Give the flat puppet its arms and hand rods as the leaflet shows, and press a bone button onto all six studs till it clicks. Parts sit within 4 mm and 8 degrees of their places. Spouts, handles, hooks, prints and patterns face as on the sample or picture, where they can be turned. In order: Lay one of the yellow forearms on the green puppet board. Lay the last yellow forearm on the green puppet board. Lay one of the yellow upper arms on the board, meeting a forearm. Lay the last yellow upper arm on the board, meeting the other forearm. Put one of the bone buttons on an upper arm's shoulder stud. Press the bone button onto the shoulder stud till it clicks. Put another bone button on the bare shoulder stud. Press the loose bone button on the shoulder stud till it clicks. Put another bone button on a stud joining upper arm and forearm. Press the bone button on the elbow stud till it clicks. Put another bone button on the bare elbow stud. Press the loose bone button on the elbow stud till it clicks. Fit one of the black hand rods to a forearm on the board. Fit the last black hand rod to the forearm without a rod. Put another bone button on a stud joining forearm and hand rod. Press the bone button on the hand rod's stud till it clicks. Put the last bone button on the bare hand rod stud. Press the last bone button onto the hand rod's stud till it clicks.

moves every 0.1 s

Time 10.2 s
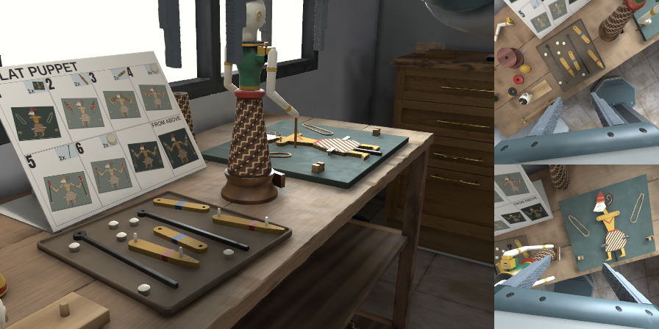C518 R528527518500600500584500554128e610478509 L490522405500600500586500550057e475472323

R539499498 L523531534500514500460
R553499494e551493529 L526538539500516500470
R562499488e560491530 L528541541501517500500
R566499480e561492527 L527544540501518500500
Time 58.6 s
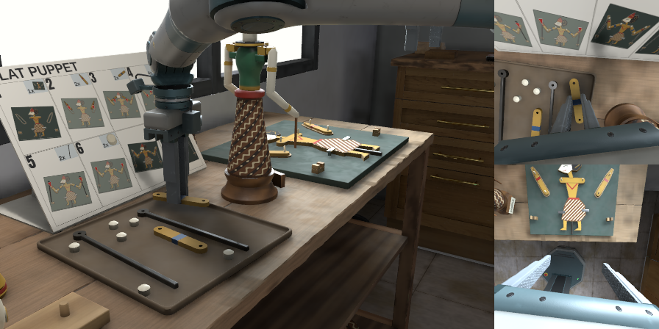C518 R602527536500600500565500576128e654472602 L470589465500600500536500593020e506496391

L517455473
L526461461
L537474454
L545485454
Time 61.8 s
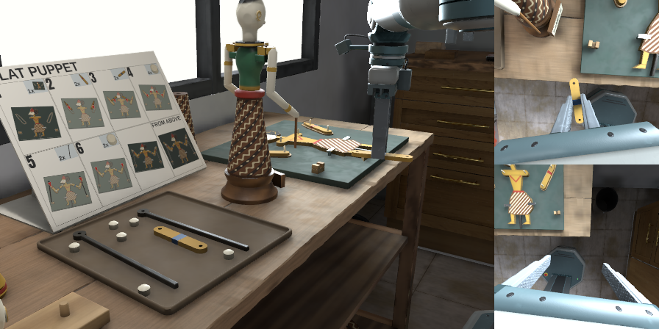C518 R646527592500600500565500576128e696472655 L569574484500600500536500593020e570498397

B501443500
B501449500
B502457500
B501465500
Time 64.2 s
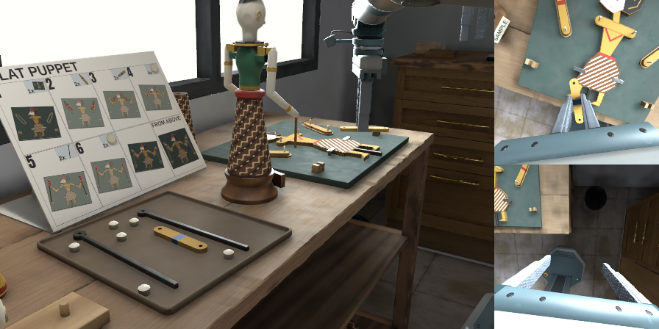C518 R663527612500600500565500576128e715472678 L570575540500600499505501600020e571490454

L473500563501484501500
L473501563501485501500
L473501563501485501500e491498563
L473502562501485501500
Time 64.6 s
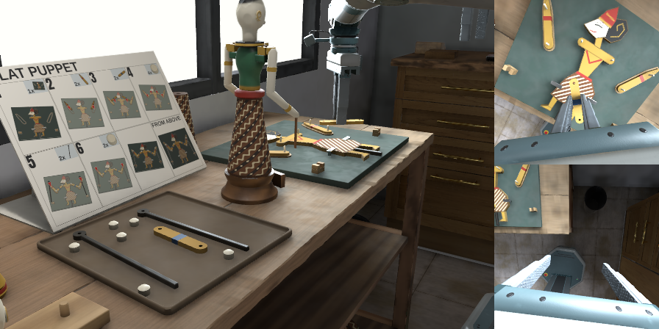C518 R663527612500600500565500576128e715472678 L562576559500600499490501599020e566489476

L473502562501484501500
L474503561501484501500
L476505557501485501500
L480507547501487501500e504507553
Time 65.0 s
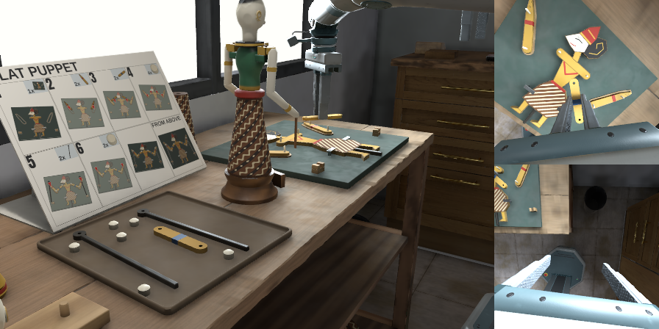C518 R663527612500600500565500576128e715472678 L552577581501600500470501595020e566491497

L485509534501490501500
L491509519
L496508508
L498506502500499500500
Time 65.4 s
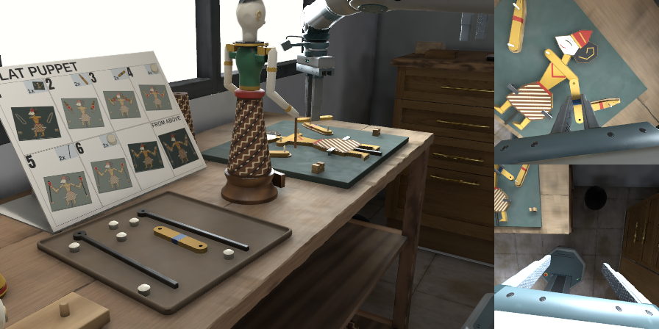C518 R663527612500600500565500576128e715472678 L548581588500600500463500593020e567493507

L500504500
L501503499
hold
L501501499
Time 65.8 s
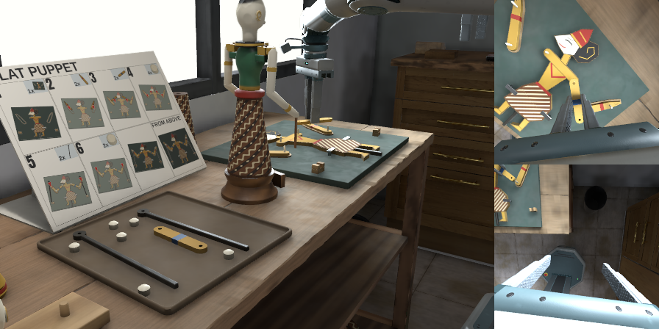C518 R663527612500600500565500576128e715472678 L548582588500600500463500593020e567494507

hold
hold
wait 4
L501502500
L501505501
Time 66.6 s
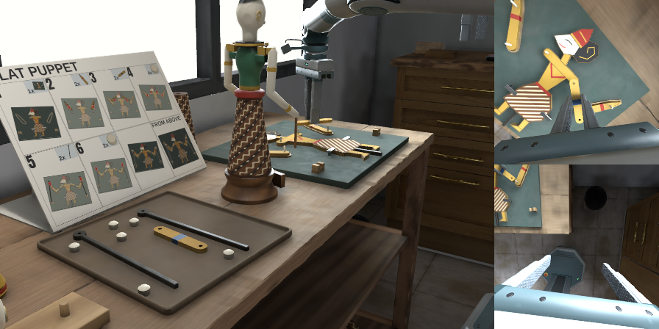C518 R663527612500600500565500576128e715472678 L548583588500600500463500593020e567494507

L501508501
L501507500
L501508500
L501508499
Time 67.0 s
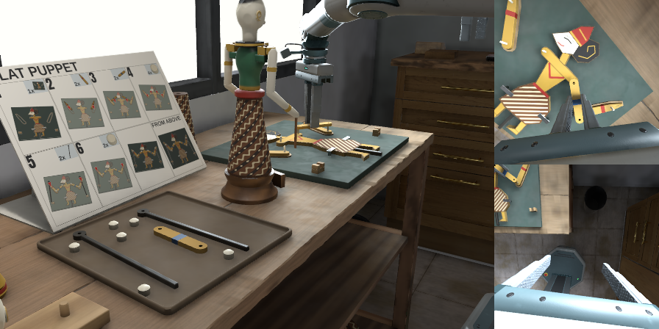C518 R663527612500600500565500576128e715472678 L548585589500600500463500593020e567496508

L501509499
L501508499
L500506500
L500504500
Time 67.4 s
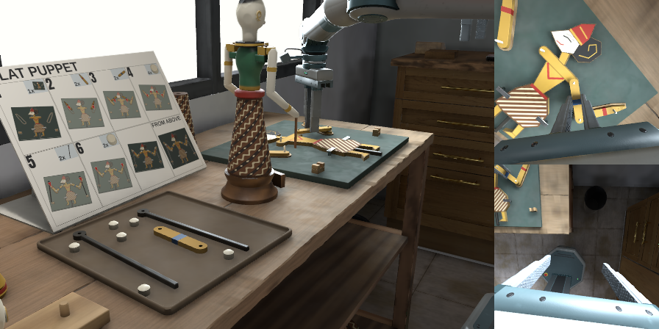C518 R663527612500600500565500576128e715472678 L548588589500600500463500593020e567498508

L501502500
hold
hold
L501499500500499500500
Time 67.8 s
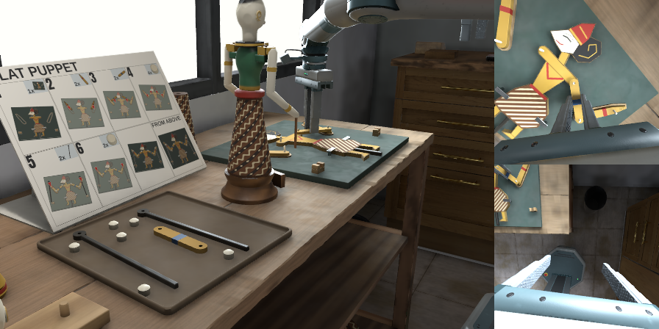C518 R663527612500600500565500576128e715472678 L548589589500600500463500593020e567498509

hold
L501499499500500500510
L501499499500500500509
hold
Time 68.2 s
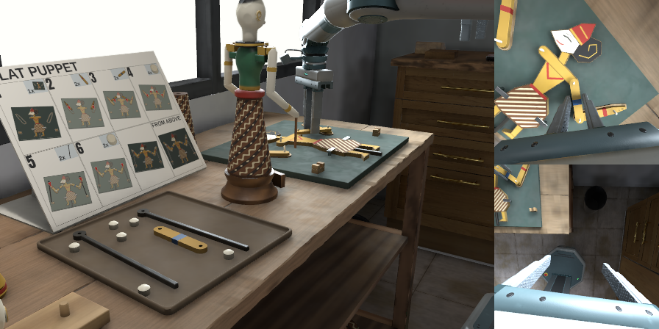C518 R663527612500600500565500576128e715472678 L548589589500600500462500593029e567498509

hold
L501495500
L501488500
L503476495500502500500
L507465487500507500500e499479485
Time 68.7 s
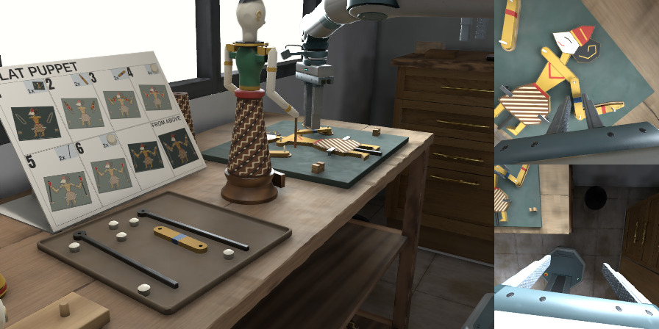C518 R663527612500600500565500576128e715472678 L548584588500600500463500593029e567496508

L512462473500512500500e497478471
L519469458500517500500e496482456
L524479447500521500500e497488446
L527490441500522500500e499494441
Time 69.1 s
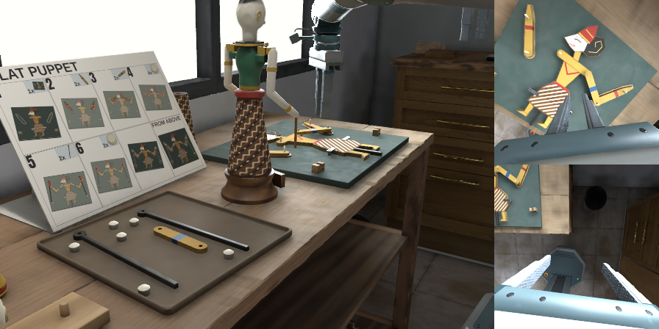C518 R663527612500600500565500576128e715471678 L554575574499600500483500598029e565489494

L528495439500523500500e502497439
L529498438499523499500
L529499438499523499500
L530500437499523499500
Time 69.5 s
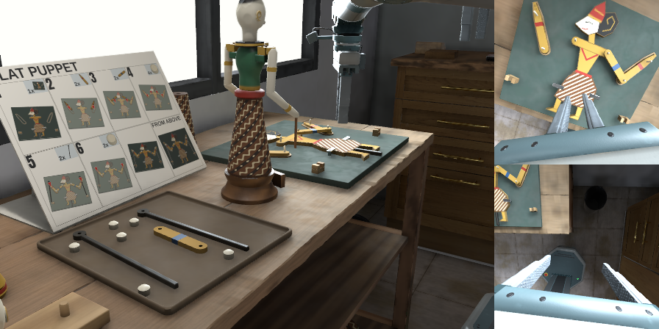C518 R663527612500600500565500576128e715472678 L564574554500600501509500600029e567489473

L529500437499523500500
L529499437499523500500e516504439
L529499438499523500500
L530500438499523499500
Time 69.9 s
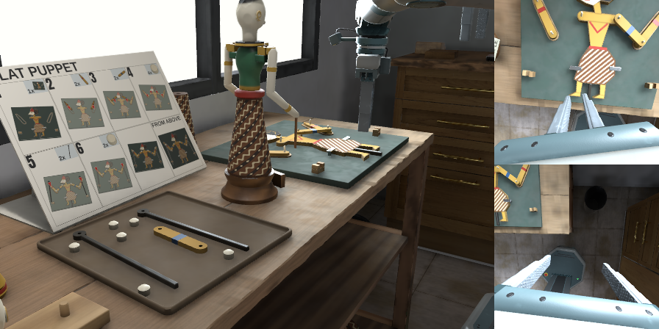C518 R663527612500600500565500576128e715472678 L572574535499600501532500595029e572491451

L529500439499523499500
L529499439499523499500
L527499442500520500500
L525499448500516500500
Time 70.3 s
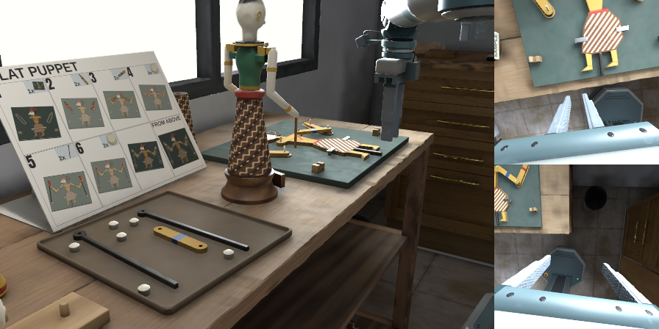C518 R663527612500600500565500576128e715472678 L582574513500600501558499581029e583495430

L519499461499511500500
L512499478
hold
hold
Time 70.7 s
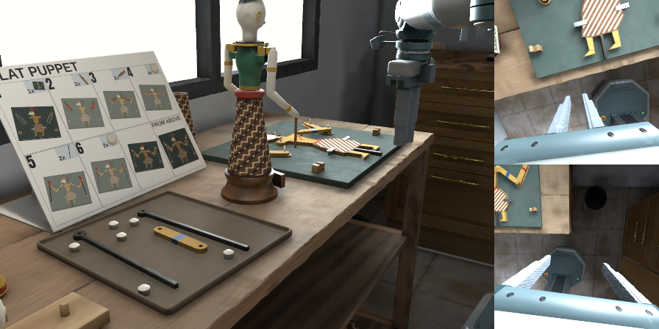C518 R663527612500600500565500576128e715472678 L586574505500600500564500577029e590498420

hold
L501499500500500500500
hold
hold
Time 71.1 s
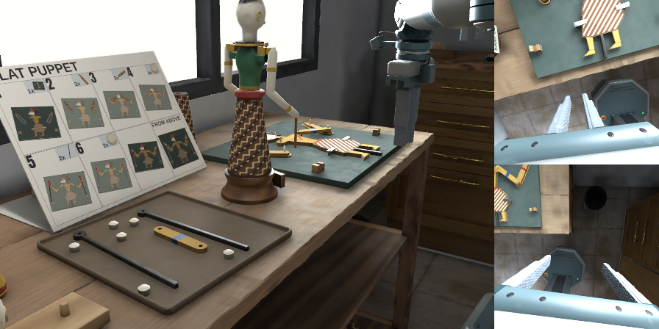C518 R663527612500600500565500576128e715472678 L586574505500600500564500577029e590498420

B500505500
B500514500
B499525500
B499534500
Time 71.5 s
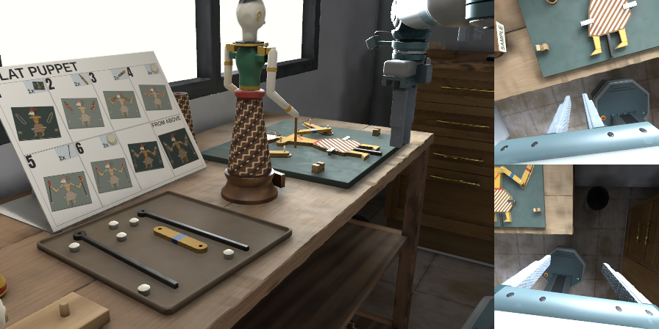C518 R660527609500600499565500576128e712472674 L583574501500600500564500577029e586498416

B499543500
B499550500
B498556499
B498561499
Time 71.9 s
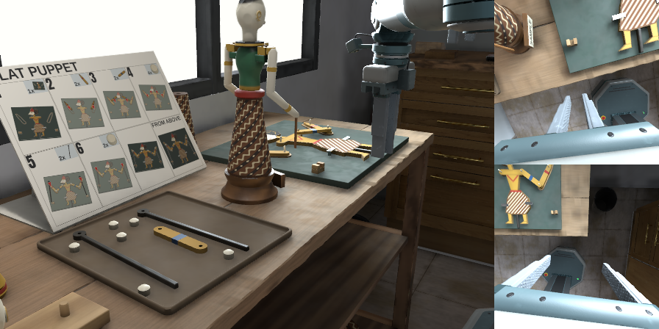C518 R645527589500600500565500576128e698472657 L567574482500600500564500577029e573498400

B498564500
B498566500
B498567500
B498567500
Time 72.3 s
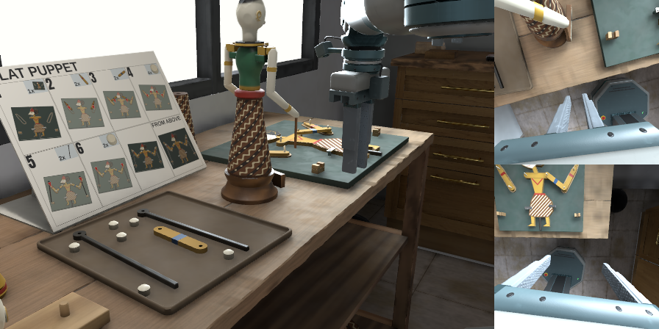C518 R626527566500600500565500576128e680472634 L549574459500600500564500577029e554498377

B498564500
B498560500
B499555500
B499549500
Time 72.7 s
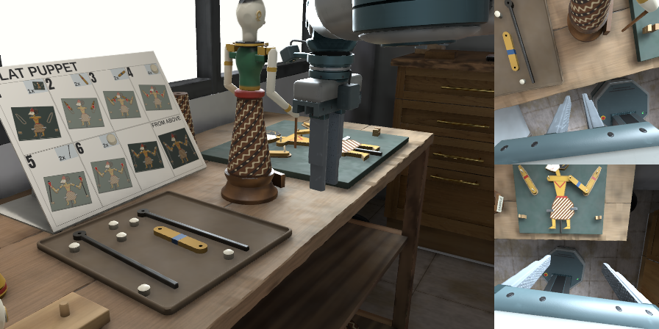C518 R611527547500600500565500576128e664472614 L534574440500600500564500577029e538498356

B499541500
B499532500
B499523500
B499513500
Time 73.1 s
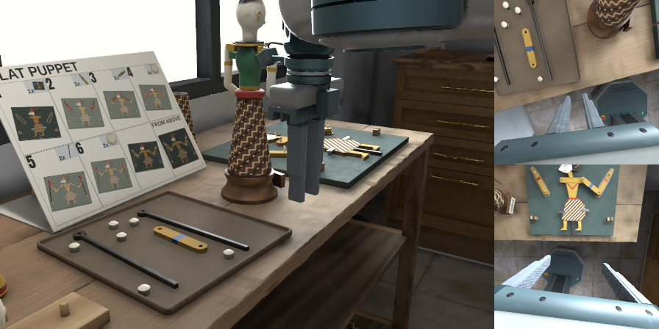C518 R602527536500600500565500576128e655472602 L525575429500600500564500577029e528498345

hold
hold
hold
hold
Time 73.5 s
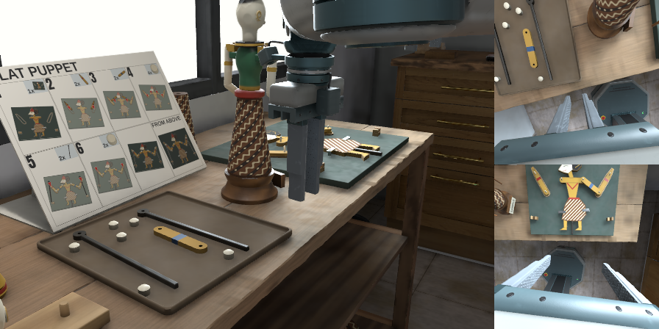C518 R602527536500600500565500576128e654472601 L525574429500600500564500577029e527498344

hold
hold
hold
hold
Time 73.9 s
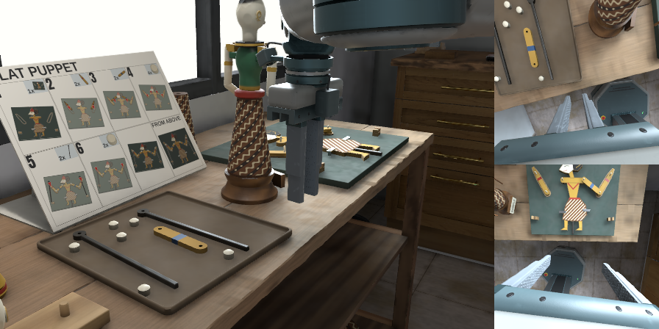C518 R602527535500600500565500576128e653472601 L524574428500600500564500577029e528498343

L489499501
L476499501
L460500502
L449500504
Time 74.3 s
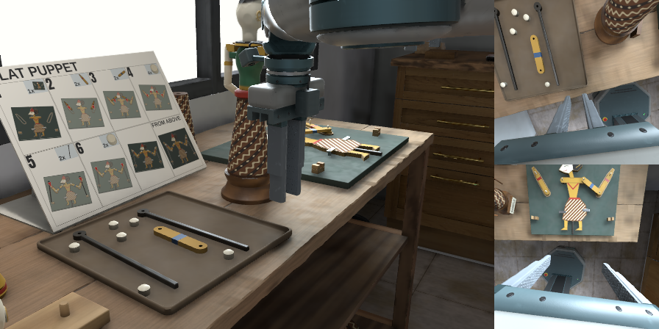C518 R602527535500600500565500576128e653472601 L517575428500600500564500577029e527498344

L442501504
L439502505
L438503504
L439505504
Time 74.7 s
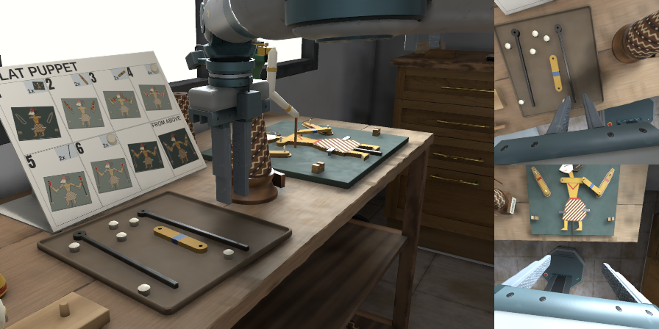C518 R602527535500600500565500576128e654472601 L494576430501600500564499577029e523497350

L441509504e484495525
L446513504
L459516503
L473518502
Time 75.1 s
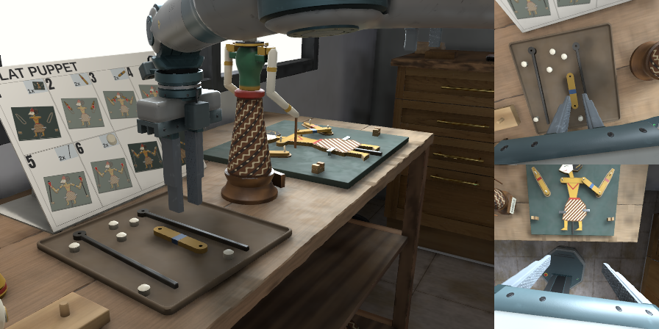C518 R601527535500600500565500576128e654472601 L477581431501600500564499577029e518496357

L486516501
L495513500
L499508500
L501504500
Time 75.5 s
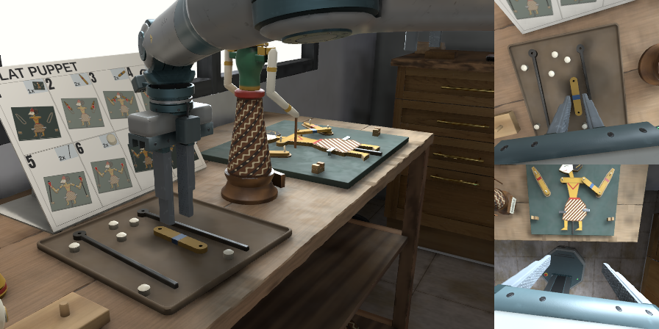C518 R602527535500600500565500576128e654472601 L475585431500600500564500577029e517497359

L501502500
hold
hold
hold
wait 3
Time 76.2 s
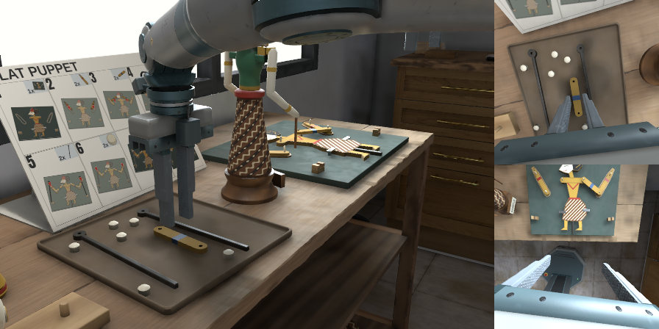C518 R602527535500600500565500576128e654472601 L475586431500600500564500577029e517498360

L501504500
L501510499
L501515499
L501517499
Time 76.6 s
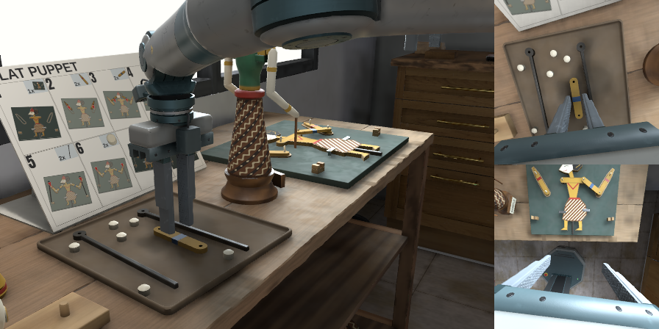C518 R602527535500600500565500576128e654472601 L475590431500600500564500577029e516499360

L501515499
L501511500
L501506500
L501502500
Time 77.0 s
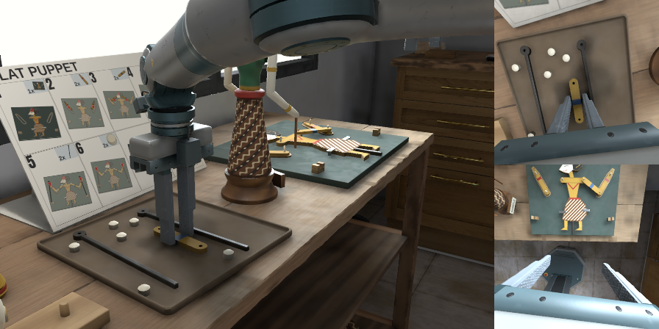C518 R602527535500600500565500576128e654472601 L475594431500600500564500577029e516500361

hold
hold
L501499500500500500471
hold
hold
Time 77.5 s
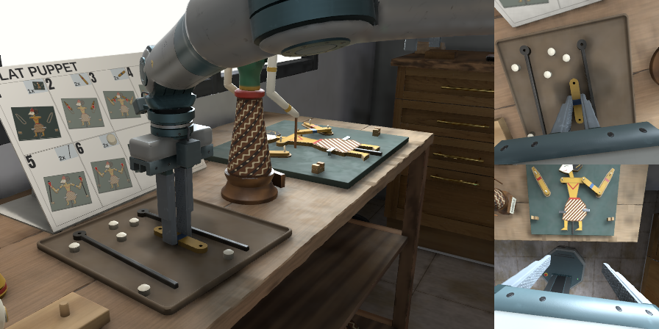C518 R602527535500600500565500576128e654472601 L475594431500600500564500577020e516500361

hold
L501495500
L501488500
L503477499500501500500
L506465498500505500500
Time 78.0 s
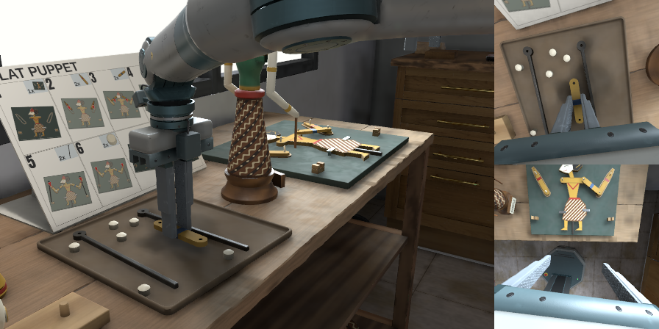C518 R601527535500600500565500576128e654472601 L475590431500600500565500576020e516499360

L514457493500509500500
L526457487500514500500
L538464480500516500500
L548476475500518500500
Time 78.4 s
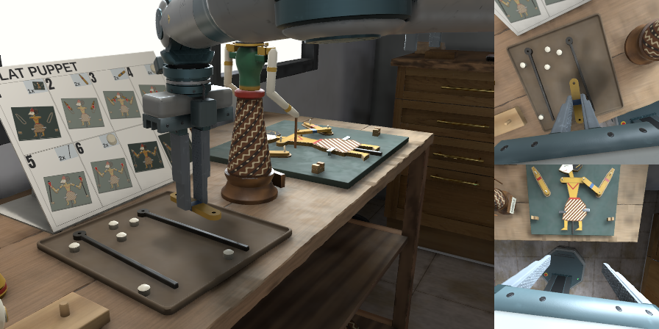C518 R602527535500600500565500576128e654472601 L483576426499600501576500565020e521497352

L553486472500518500500
L555494470499518499500
L553497472499516499500
L547499475499513499500
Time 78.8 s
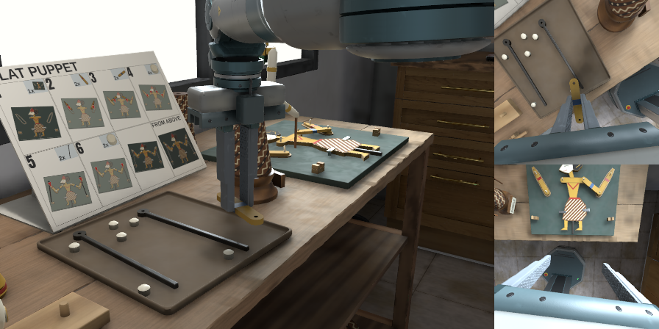C518 R602527535500600500565500576128e654472601 L501574417499600500587500549020e532500339

L535499482500509499500
L521499489
hold
hold
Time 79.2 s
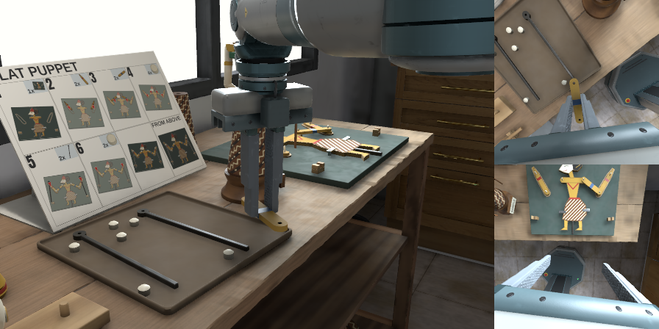C518 R602527535500600500565500576128e654472601 L508574413500600500590500544020e537501333

hold
hold
hold
B500495500
B500486500
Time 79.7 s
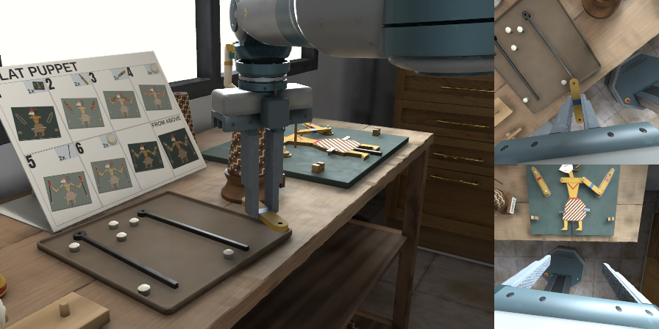C518 R602527535500600500565500576128e654472602 L508575413501600501590499544020e538501334

B501476500
B501466500
L503498502499500501500 B501457500
L502498501 B501450501
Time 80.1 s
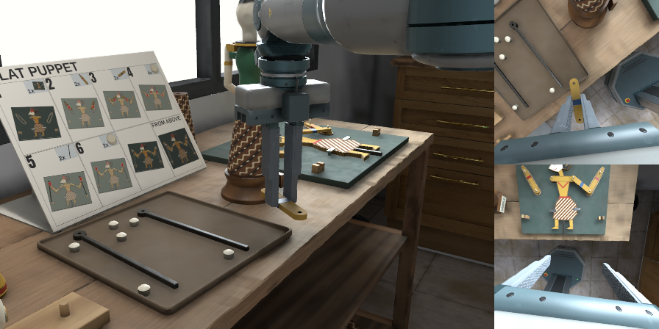C518 R611527547500600500565500576128e663472613 L517574424500600500590500544020e547501345

B502444501
B502439501
B501436500
B501434500
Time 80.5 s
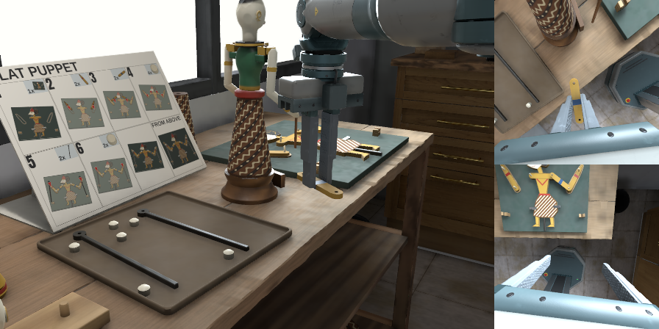C518 R627527567500600500565500576128e679472633 L534574445500600500590500544020e563501365

B502433500
B502433501
B502436501
B502440500
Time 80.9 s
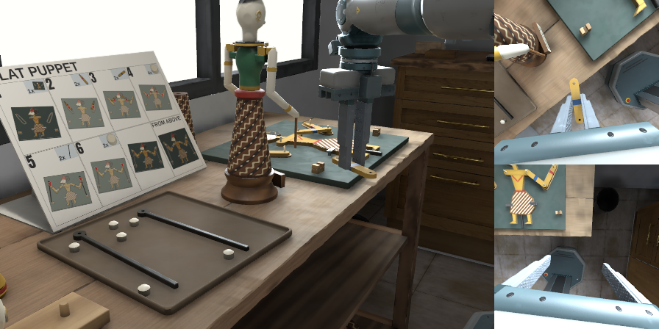C518 R645527590500600500564500577128e697472656 L552574467500600500590500544020e582501388

B501445500
B501451500
B501458500
L500500499 B501467500
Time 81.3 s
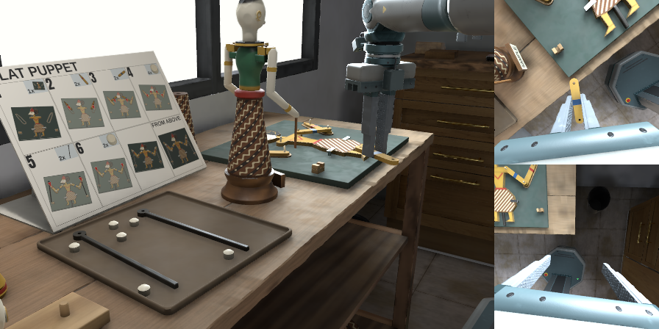C518 R660527607500600500564500576128e711472673 L566574485500600500590500544020e596501405

B500476500
B500486500
hold
hold
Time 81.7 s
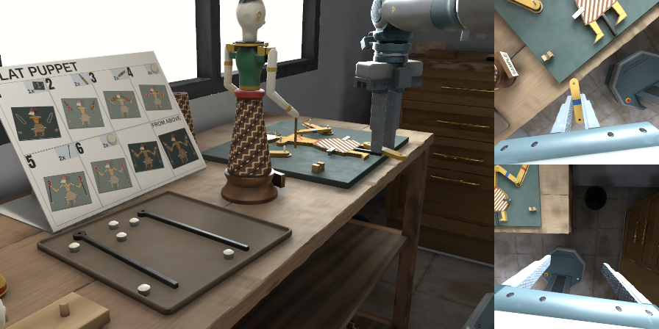C518 R664527613500600500564500576128e715472678 L571574490500600500590500544020e600501410

hold
hold
hold
L495498512500502500500
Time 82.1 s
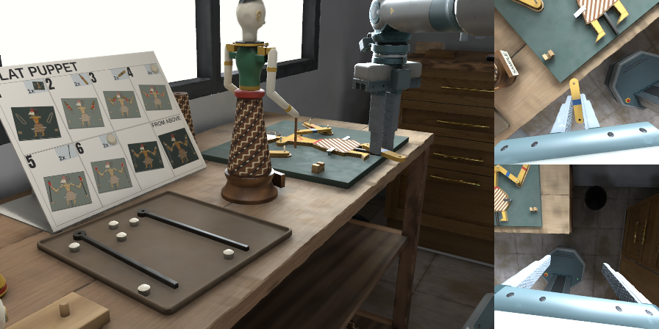C518 R663527612500600500564500576128e715472678 L570574489500600500590500544020e600501410

L485499523500504500500
L475499537500507500500
L468499546500509501500
L465499553500510501500
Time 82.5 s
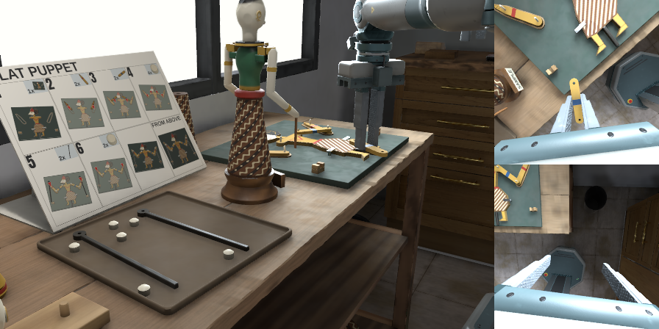C518 R663527612500600500564500576128e715472678 L563574500500600500592500538020e591499420

L464499555500510501500
L464499556500510501500e464492557
L463499556501510501500e467493559
L463500556501510501500e471493559
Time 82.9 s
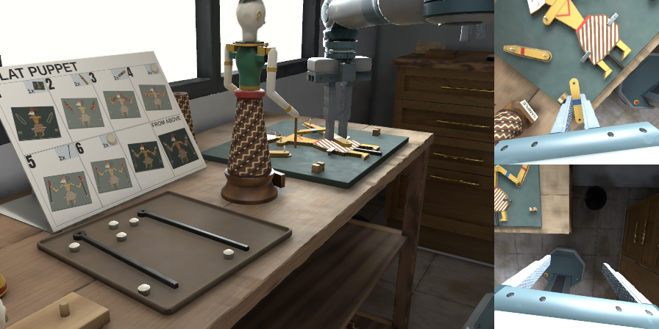C518 R664527612500600500564500577128e715472678 L550575518501600500596500527020e578497439

L463501556501510501500e473496563
L463501556500510501500e477499562
L462502555500510501500e480501564
L464504553500511501500e484502563
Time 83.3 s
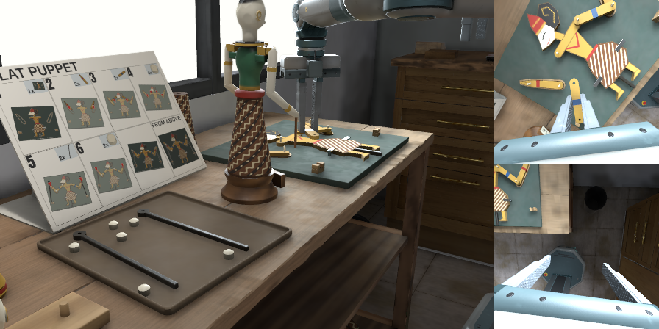C518 R664527612500600500564500577128e715471678 L537576537501600500599499515020e570496459

L466505550501510501500e487503562
L472507541501509502500
L480508531500506501500
L489509517500504501500
